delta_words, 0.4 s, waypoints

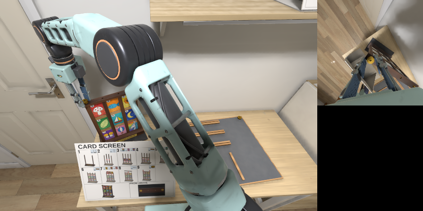R -319 454 472, 0 100 -1, 26 1 96, 32. Base. Camera 830, 0 72 69, 100 0 0

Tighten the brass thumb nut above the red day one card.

R away 1 ccw 49 open 2 B500500500
